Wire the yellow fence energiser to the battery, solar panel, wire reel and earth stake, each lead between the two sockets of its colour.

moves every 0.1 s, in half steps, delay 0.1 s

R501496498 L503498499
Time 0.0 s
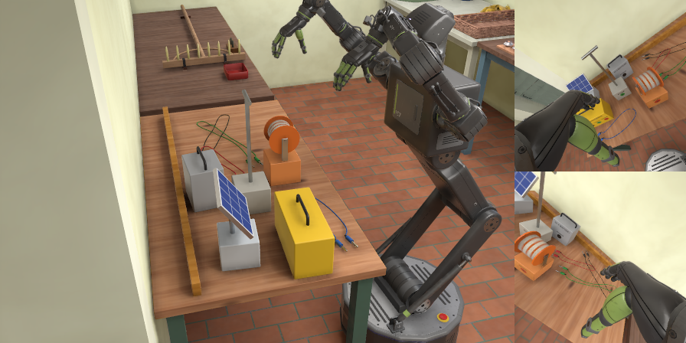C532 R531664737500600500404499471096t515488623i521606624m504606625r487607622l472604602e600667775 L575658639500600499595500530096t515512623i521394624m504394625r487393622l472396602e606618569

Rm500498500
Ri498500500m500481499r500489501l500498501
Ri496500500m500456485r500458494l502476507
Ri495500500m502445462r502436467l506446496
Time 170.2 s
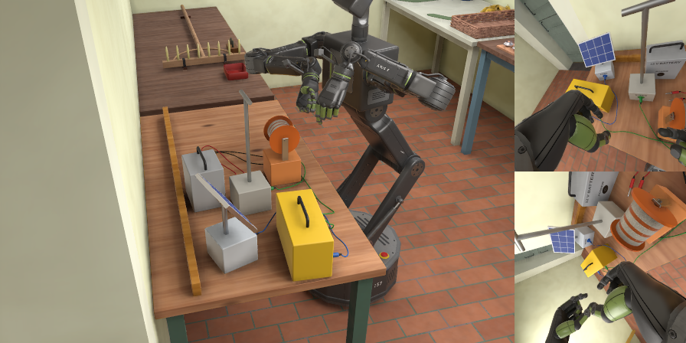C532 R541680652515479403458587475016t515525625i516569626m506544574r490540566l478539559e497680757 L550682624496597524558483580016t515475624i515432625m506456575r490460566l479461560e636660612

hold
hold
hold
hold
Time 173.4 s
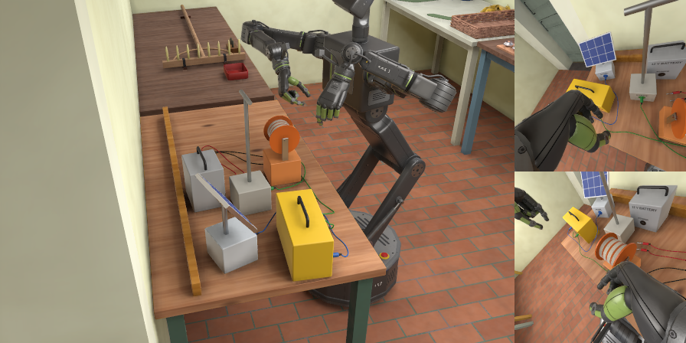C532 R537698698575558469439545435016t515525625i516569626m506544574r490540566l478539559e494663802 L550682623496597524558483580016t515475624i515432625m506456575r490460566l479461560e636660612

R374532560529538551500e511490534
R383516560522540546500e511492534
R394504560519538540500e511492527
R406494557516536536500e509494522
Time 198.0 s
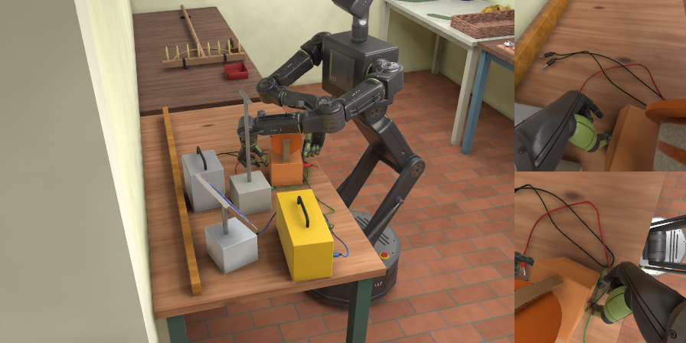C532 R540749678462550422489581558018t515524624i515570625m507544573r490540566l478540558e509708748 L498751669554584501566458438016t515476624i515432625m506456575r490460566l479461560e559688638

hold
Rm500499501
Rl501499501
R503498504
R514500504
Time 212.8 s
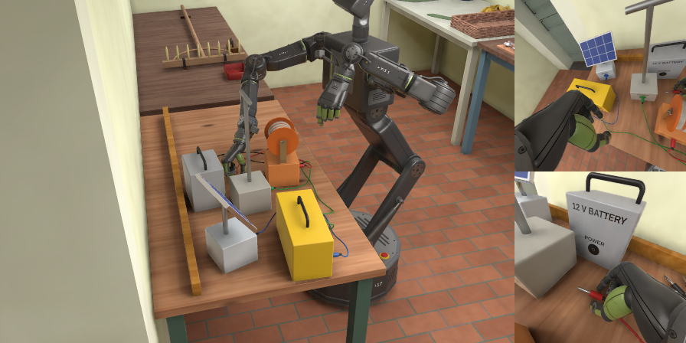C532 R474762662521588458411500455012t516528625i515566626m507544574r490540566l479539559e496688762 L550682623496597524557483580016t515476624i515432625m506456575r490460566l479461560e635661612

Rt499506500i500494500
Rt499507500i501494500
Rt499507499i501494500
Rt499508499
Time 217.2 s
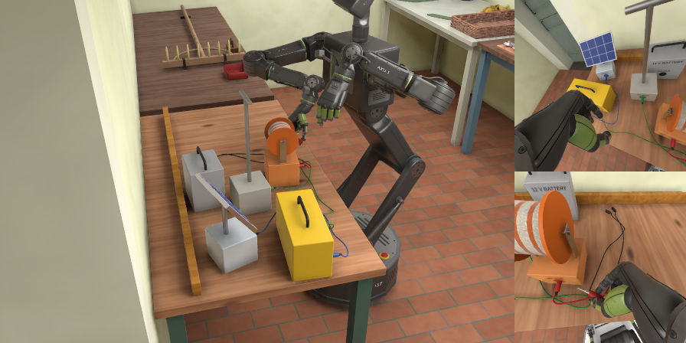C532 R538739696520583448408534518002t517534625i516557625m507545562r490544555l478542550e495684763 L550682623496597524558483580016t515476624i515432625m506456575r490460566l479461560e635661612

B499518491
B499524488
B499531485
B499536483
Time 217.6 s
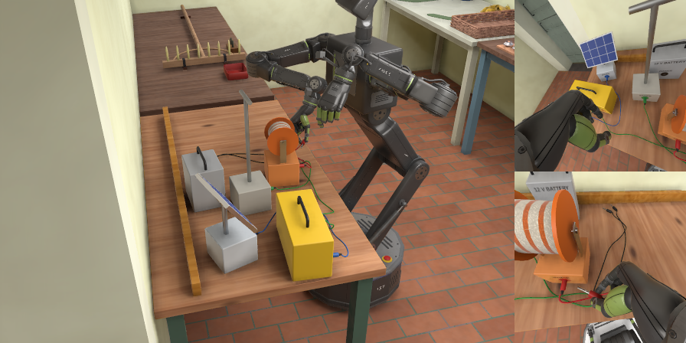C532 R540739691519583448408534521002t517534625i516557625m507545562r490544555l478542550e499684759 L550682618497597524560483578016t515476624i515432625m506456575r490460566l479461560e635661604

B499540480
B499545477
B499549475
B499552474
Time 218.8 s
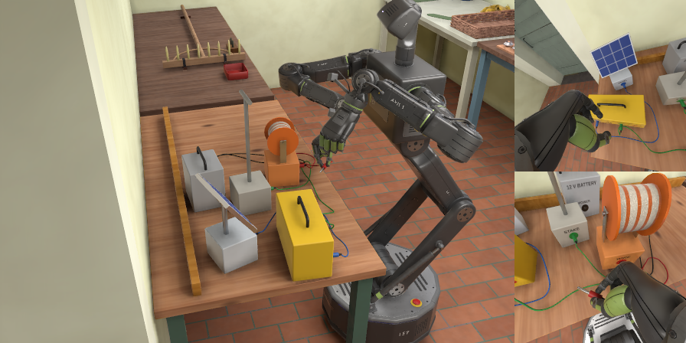C532 R556739644506583445416534542002t517534625i516557625m507545562r490544555l478542550e532684720 L548682570502597524576483562016t515476624i515432625m506456575r490460566l479461560e627661538

B499556472
B499554473
B499550475
Rt500511497 B499546477
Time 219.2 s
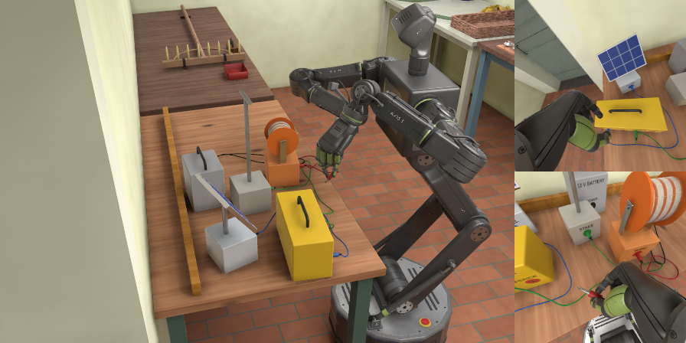C532 R558739626501583445420534549002t517534625i516557625m507545562r490544555l478542550e541684704 L545682554504597524581483555016t515476624i515432625m506456575r490460566l479461560e621661514

B499541479
B499537482
B499531485
B500526487
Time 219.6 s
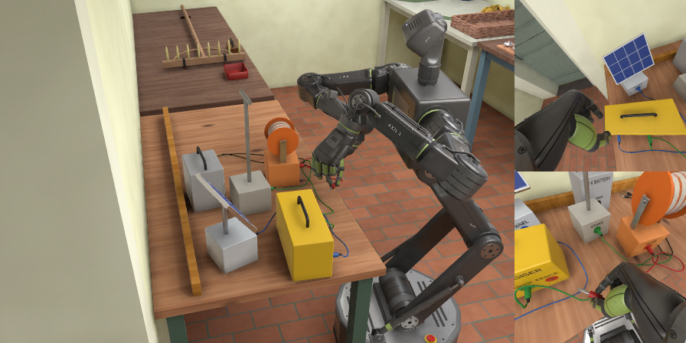C532 R559739613498583445423534554002t516534625i516557625m507545562r490544555l478542550e547684692 L541682541506597523585483550016t515476624i515432625m506456575r490460566l479461560e614661497

B500520490
B499514493
B499507496
hold
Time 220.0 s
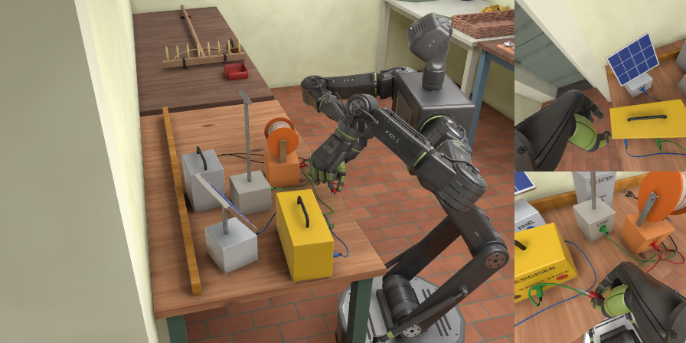C532 R559739606496583445425534556002t516534625i516557625m507545562r490544555l478542550e550684686 L539682535507597523586483547016t515476624i515432625m506456575r490460566l479461560e610661489

hold
hold
hold
hold
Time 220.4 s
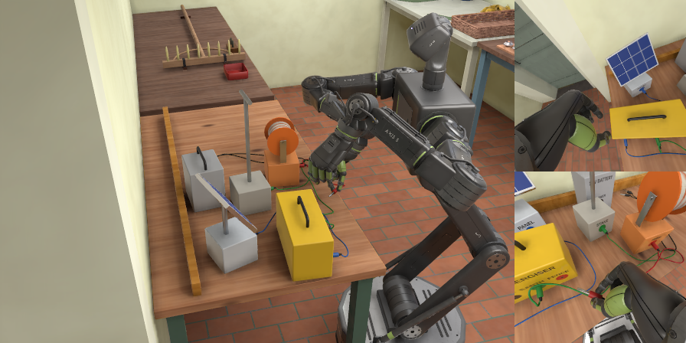C532 R560739606496583445425534557002t516534625i516557625m507545562r490544555l478542550e550684685 L539682536507597523587483547016t515476624i515432625m506456575r490460566l479461560e610661488

hold
Rt502512496
hold
hold
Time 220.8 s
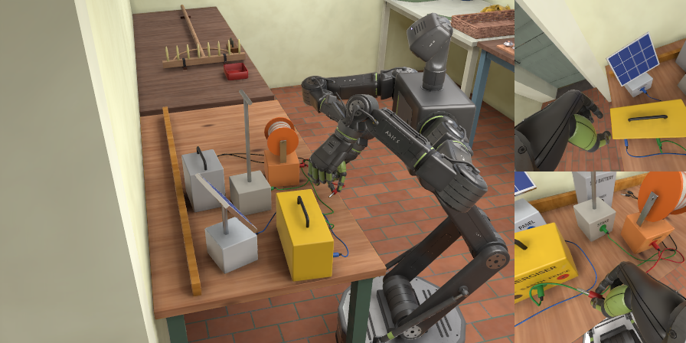C532 R560739606496583445425534557002t516534625i516557625m507545562r490544555l478542550e550684685 L539682535507597523586483547016t515476624i515432625m506456575r490460566l479461560e611661488

hold
hold
hold
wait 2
R503502495498510499500 L491506514503512499500
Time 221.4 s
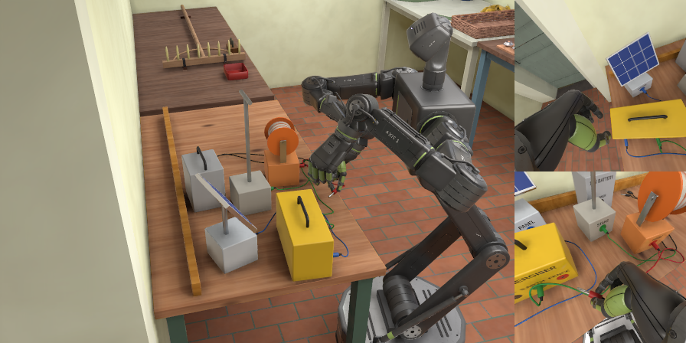C532 R560739606496583445425534557002t517534625i516557625m507545562r490544555l478542550e550684685 L539682535507597523587483547016t515476624i515432625m506456575r490460566l479461560e611661488

R502508486498520499500 L480514528504524497500
R501512479498528499500 L472520535504530497500
R502514477498532499500 L469522538505534498500
R503516475496534498500e501514441 L469522543506536496500
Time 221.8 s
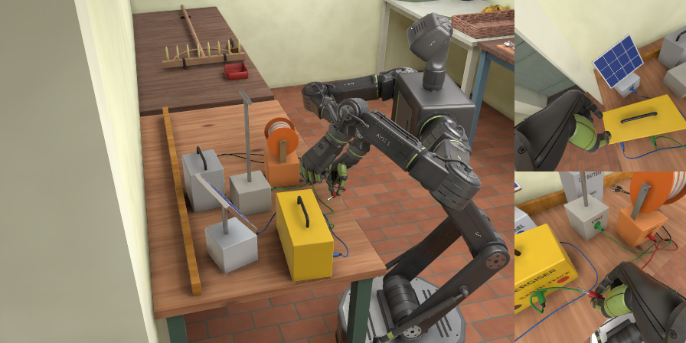C532 R559741602488583445435535568002t517534625i516557625m507545562r490544555l478542550e550687679 L534686540513596524593480530016t515476624i515432625m506456575r490460566l479461560e607661489

R503514475496534500500 L469522543504536495500
R503514475496532500500 L469522543504536495500
R503514475496532500500e513542453 L469524543504536495500
R503514475496534500500e517546455 L466524544504536495500
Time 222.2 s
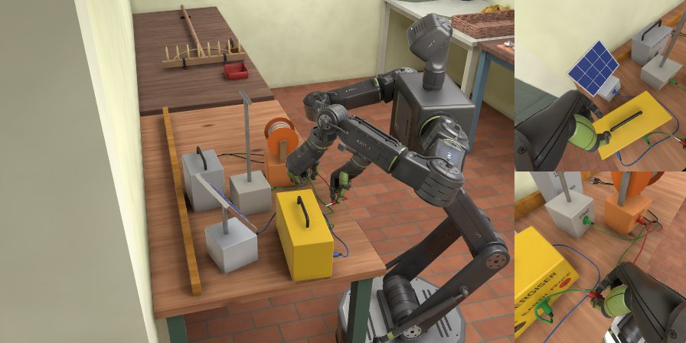C532 R559745596475581448454538581002t517534625i516557625m507545562r490544555l478542550e551691667 L527692549524595522597475503016t515476624i515432625m506456575r490460566l479461560e599660492

R503516475496534500500 L466524544504536495500
R499518473497532501500 L469522543503536495500
R495518473497530501500 L469524543503536495500
R486518482497522501500 L468524545503536495500
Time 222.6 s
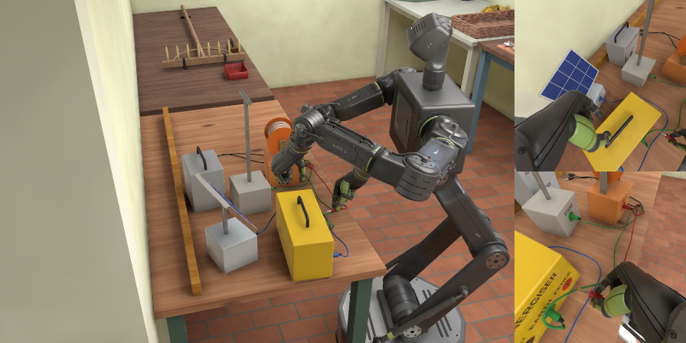C532 R558749590462580454476540589002t517534625i516557625m507545562r490544555l478542550e554699657 L519697558534593517593471476016t515476624i515432625m506456575r490460566l479461560e588660498

R480518491498510499500 L468528545503536495500
R486510498 L468534545501536494500e445508547
L469540543501536494500e445512551
L470548544501536494500e442522557
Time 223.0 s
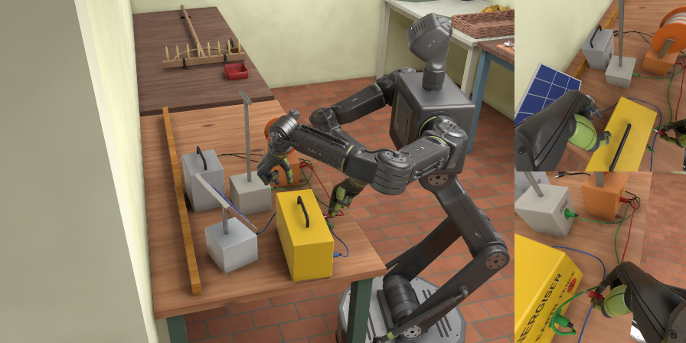C532 R555752588459580456483540590002t517534625i516557625m507545562r490544555l478542550e556701654 L512705567542591507581467451016t515476624i515432625m506456575r490460566l479461560e576662507

L470558544501536494500e441530563
L471574542499534493500e446536567
L472588540499532493500
L474592541500532491500
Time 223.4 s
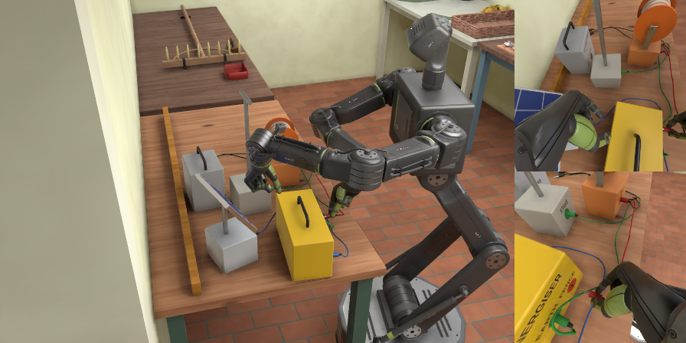C532 R555752588459580456483540590002t517534625i516557625m507545562r490544555l478542550e556702654 L505720575548588495563462432016t515476624i515432625m506456575r490460566l479461560e563667520

L477594540499530493500
L483590536498526495500
L495580529498522495500
L512554521499514497500
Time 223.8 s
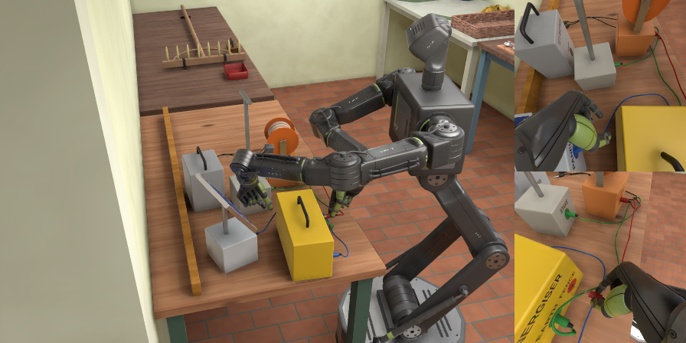C532 R555752588459580456483541590002t517534625i516557625m507545562r490544555l478542550e556702654 L500740583551585484544458420016t515476624i515432625m506456575r490460566l479461560e554680539

R502498501 L523528511e503510495
L519508502499502502500
hold
L503498504
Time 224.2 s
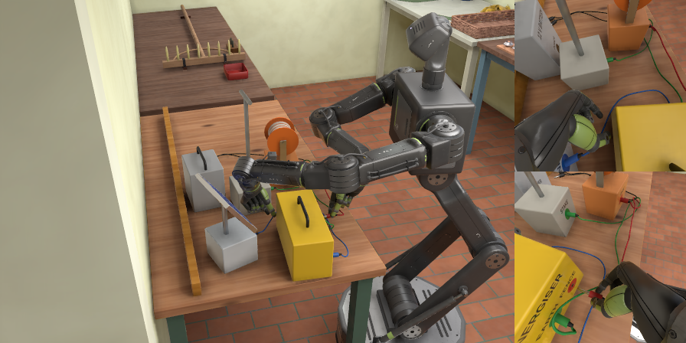C532 R555752588459580456482540590002t517534625i516557625m507545562r490544555l478542550e556701654 L503746584551584481540458418016t515476624i515432625m506456575r490460566l479461560e554683541

hold
hold
hold
R491498500500504500500 L507496503
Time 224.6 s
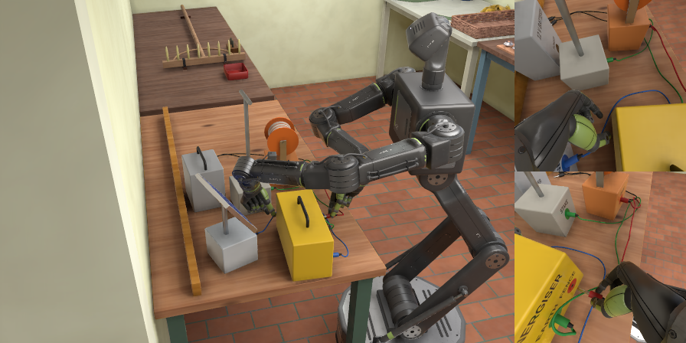C532 R555752588459580456483541590002t517534625i516557625m507545562r490544555l478542550e556701654 L503746585551584481540458419016t515476624i515432625m506456575r490460566l479461560e554683541

R479496501500506500500 L510496507
R476496500 L511498505
R478498500 L510498502
R479498499 L510498502
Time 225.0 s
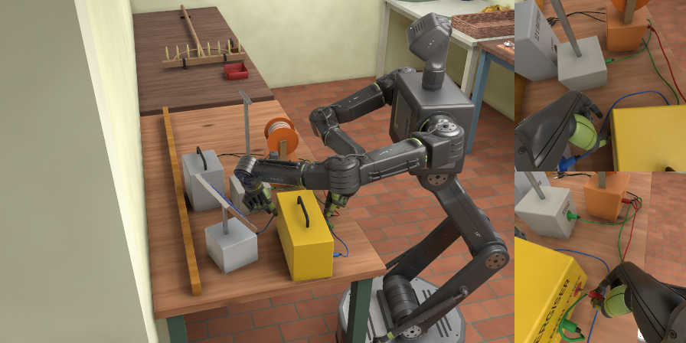C532 R550752588458580457485540590002t516534625i516557625m507545562r490544555l478542550e555701655 L505746585551584481540458418016t515476624i515432625m506456575r490460566l479461560e554683540

R479498499 L510496502
R479496499 L510496502
R476498500t504513496i502486495 L509498504
R476498500t505516495i503484494m500500501 L509500504
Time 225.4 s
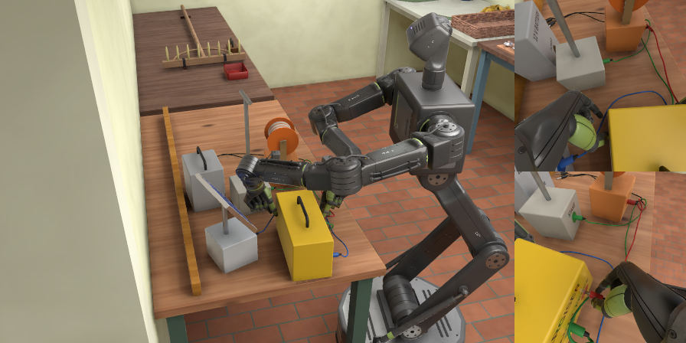C532 R546752587459580457485540590001t515535624i516557625m507545562r490544555l478542550e555699655 L506746585550584481540458419015t511474624i515432625m506456575r490460566l479461560e555683538

R479500499t505518494i503482493 L512500503t506502501
R485502499t504519494i503483493 Lt508502501
Rt503513496i501491496r500499501l501500501 Lt511502501
Rt501508498i500499500m500499502r500499503l501499502 Lt514503502
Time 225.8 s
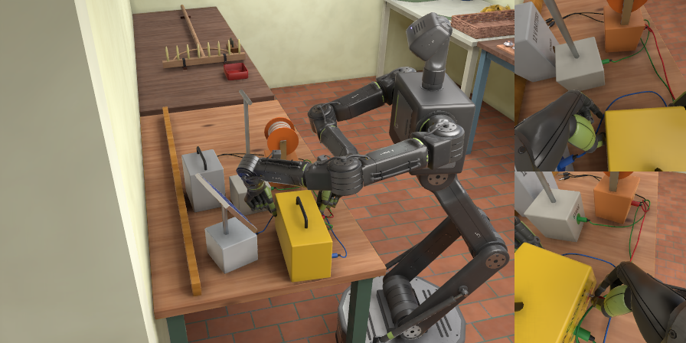C532 R543751587458580457485541590000t517537624i517551624m507545563r490544555l478542550e554698656 L506745586550584481540458418015t507474623i515432625m506456575r490460566l479461560e555683538

Rt500506498m500499504r500498504l501499503 Lt515503502
Rm500499505r500499504l500499504 Lt517503502
R498504504 L504502502t517504501
R500502504 L491502500t517504501
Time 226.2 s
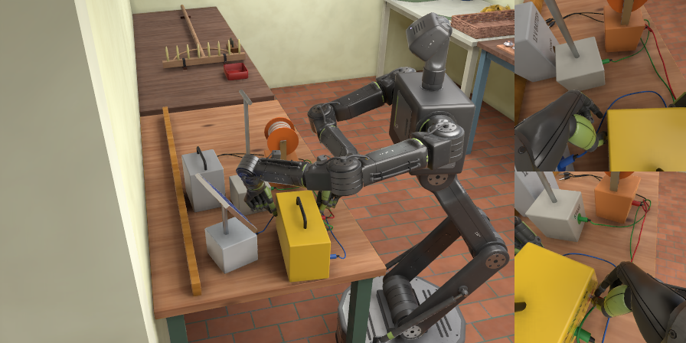C532 R542751586458580456484541590000t516536624i517551624m507544567r490542560l479541554e554698656 L506745585550584481540458418014t511473624i515432625m506456575r490460566l479461560e555683538

R503500504t501503500 L484502501t515505501
Rt499498500m500500499r500500499l500500499 L488498503
Rt499496500i500502500 L495496502t504503500
Rt498494500i499504500 L499496502t502502500
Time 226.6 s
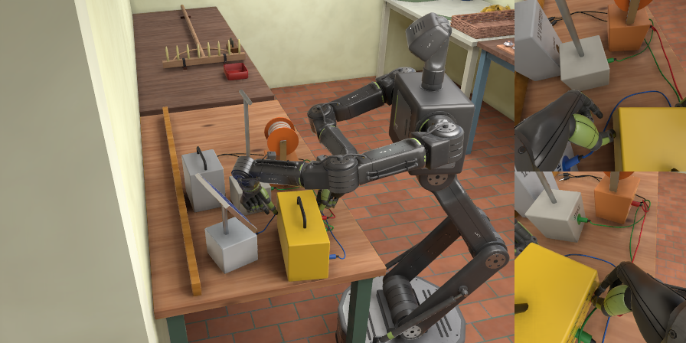C532 R542751587458580457485541590000t518537624i517551624m507544568r490542560l478540555e554698656 L503746585551584481540458418018t526477625i515432625m506456575r490460566l479461560e553684542

R506492505t498489501i499511501m500500501r500499501l501500501 L500498500t496500500
R511478510499502502500t497486500i498514501m500500502r500499503l500500502 Lt490498500
R515470514499504506500t498490500i499512501r500498503 Lt489497499
R522472515498504510500t499497500i499508501m499500502r500499503l500500502
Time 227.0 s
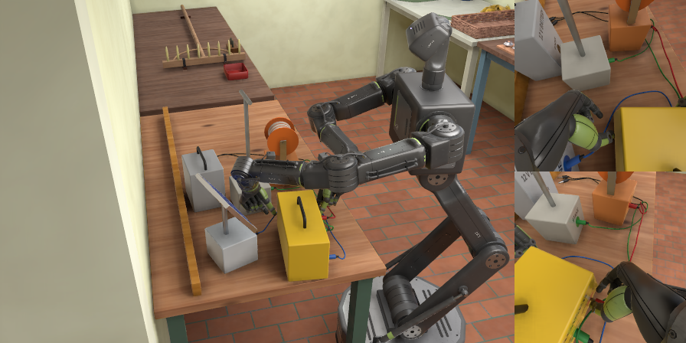C532 R544748588457579457485541590013t515525624i515563625m507544569r490541562l478540556e554697656 L502746585551584481540458419018t520477625i515432625m506456575r490460566l479461560e553684543

R523480511498504510500m499500502
R514490507r500500503l501499503 Lt499500500
Rm500500502l500500502
Rm500500502l500500501
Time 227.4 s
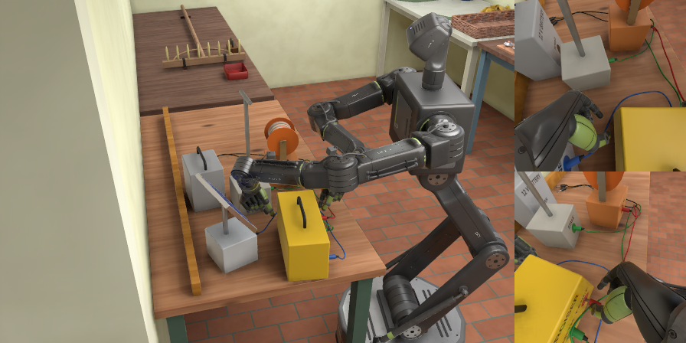C532 R547745590452577457485541590017t515524624i515569626m506544571r490540565l479540558e554696656 L502746585551584481540458419016t515475624i515432625m506456575r490460566l479461560e553684543

Rm500500502l500499501
Rm500500502
Rm500500502
R508500497500504500500
R513502491500508500500
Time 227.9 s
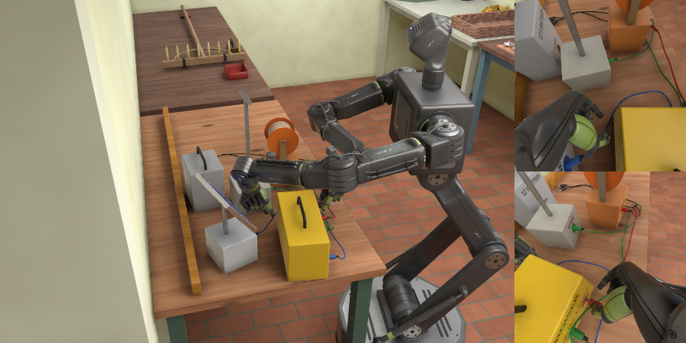C532 R547745590452577457485541590017t515524624i515569626m506544574r490540566l478539560e554696656 L502746585551584481540458419016t515475624i515432625m506456575r490460566l479461560e553684543

R515504487501510498500
R514504489499512497500
R512502494
R504500500500502500500
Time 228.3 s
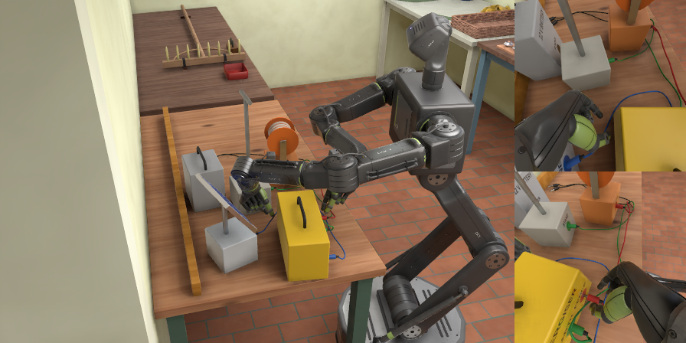C532 R549746587450577461492541591017t515524624i515569626m506544574r490540566l478539560e556698651 L502746585551584481540458419016t515475624i515432625m506456575r490460566l479461560e553684543

hold
hold
R512508497501496494500t500503500i500497500
R522518495501494489500t501506499i501493499e507520499
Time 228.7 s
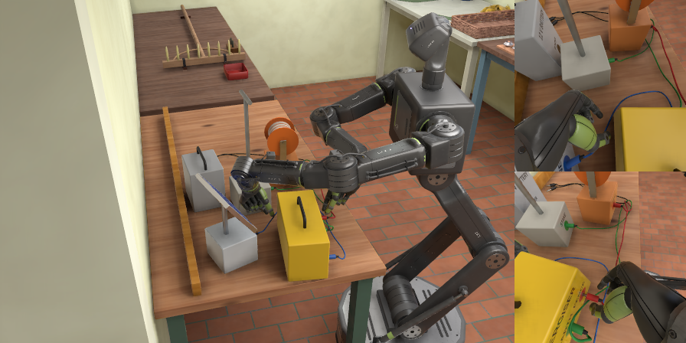C532 R550747587450578462493541591017t515524624i515569626m506544574r490540566l478539560e556699651 L502746585551584481540458419016t515475624i515432625m506456575r490460566l479461560e553684543

R519524493500496491500t500503500i500497500
R508522493
R504514495
hold
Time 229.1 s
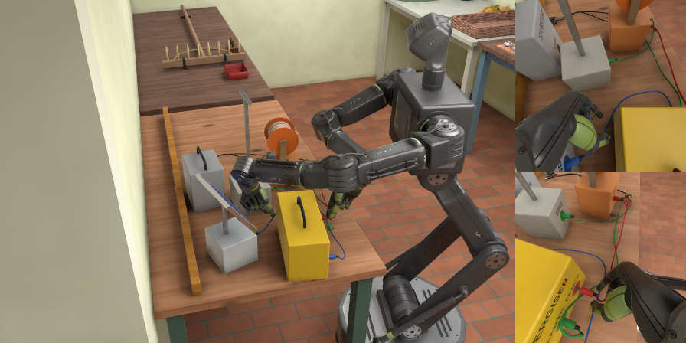C532 R553752585456580461493541591011t515528624i515565626m506544574r490540566l478539560e557702650 L502746585551584481540458419016t515475624i515432625m506456575r490460566l479461560e553684543

hold
R501498503t500504500i500494500
hold
Rt500504500i501493500
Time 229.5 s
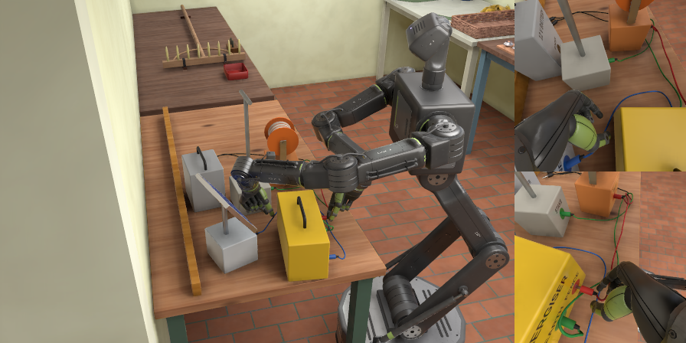C532 R553752585456580461493541591009t515530624i515563626m506544574r490540566l478539560e558703650 L502746585551584481540458419016t515475624i515432625m506456575r490460566l479461560e553684543

Rt500505500i501493500
Ri501493500
Rt500505500i500498499
Rt500505500
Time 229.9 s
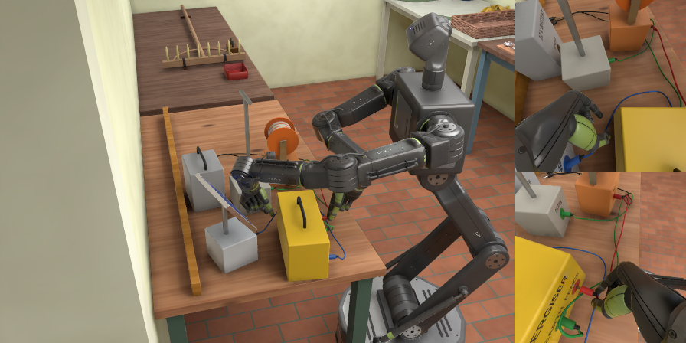C532 R553752585456580461493541591002t515534625i516557627m506544574r490540566l478539560e558703650 L502746585551584481540458419016t515475624i515432625m506456575r490460566l479461560e553684543

Rt500506500
Rt500507499
Rt501507499
Rt501508499
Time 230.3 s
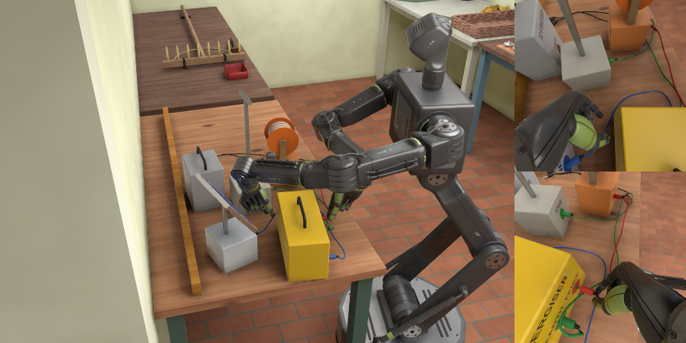C532 R553752585456580461493541591000t514537625i516559626m506544574r490540566l478539560e558702650 L502746585551584481540458419016t515475624i515432625m506456575r490460566l479461560e553684543

Rt503518494i503483494m500500498r500501499l501500499
Rt505534484i506468484m500500497r500500497l501500497
Rt508544473i510457473m500500497
Ri509458473m500500497r500500497l501500497
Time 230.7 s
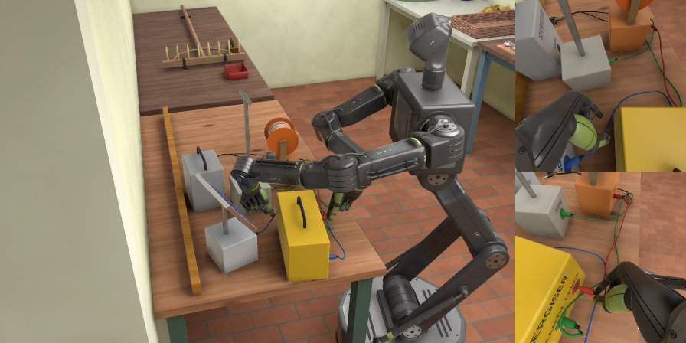C532 R553752585456581461493541591000t514542624i516557626m506544572r491540564l479539558e558702650 L502746585551584481540458419016t515475624i515432625m506456575r490460566l479461560e553684543

Rm500500497r500500497l501500497
Rm500500497
Rm500500497r499500497l500500498
Rm500500497r499500497l500500498
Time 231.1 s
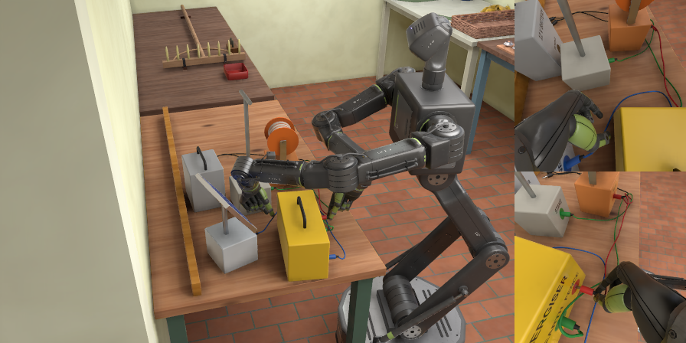C532 R553752585456581461493541591000t514544624i516557625m506544568r491540560l480539554e558703650 L502746585551584481540458419016t515475624i515432625m506456575r490460566l479461560e553684543

L505498503
R499498502m500500497r500501498l500501498 L515498505
R495498502 L525496508
R488498501 L523496502
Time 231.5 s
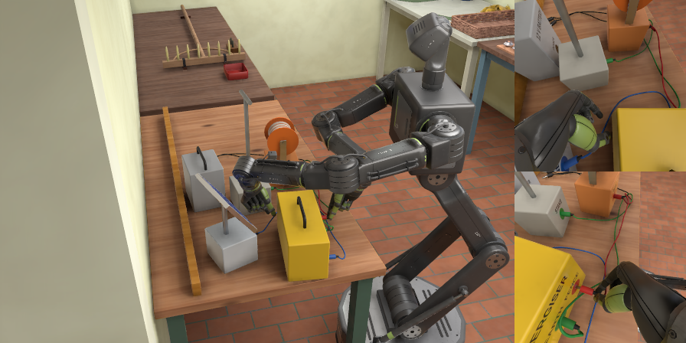C532 R553752585456581461493541591000t514544624i516557625m506544566r490540558l479540552e558703650 L504746586551584481540458419016t515475624i515432625m506456575r490460566l479461560e554684541

R482498500m500501498r500501499l500501499 L517496497
R478498500 L514500493t503502501
R473498501 L515502492t506504501
R471496500m500500499r500501499l500501499 L517502492t509506502
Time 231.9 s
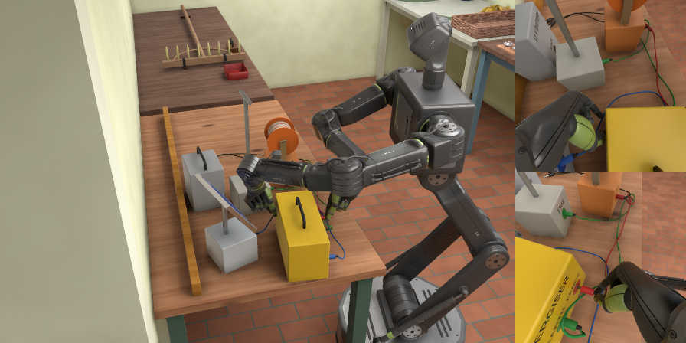C532 R551753585457581461493541591000t513544624i516558626m506545563r490541557l478541551e557702650 L506745585550585481540458418011t507470622i515432625m506456575r490460566l479461560e555683537

R470496499 L519504493t513509503
R475498501 Lt516511504
Rt511537476r499502500 L518506500t518513504
Lt521515504
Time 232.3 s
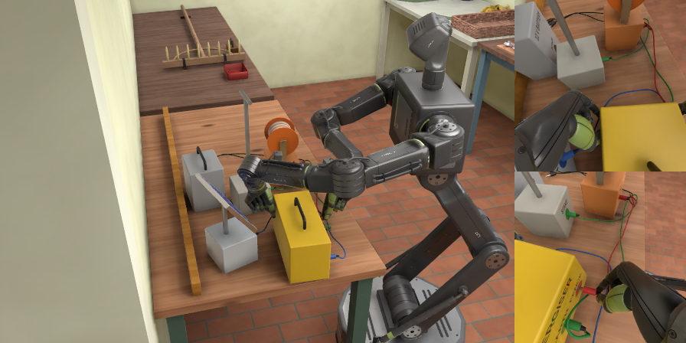C532 R548752584457581461494541591000t509546622i516559626m506545563r490542556l478542550e557701651 L506745583549585481540459418008t503467621i515431625m506456575r490460566l479461560e556683535

Lt524516504i501500500
Lt526517504
Lt528517504i501499501
Lt529518503
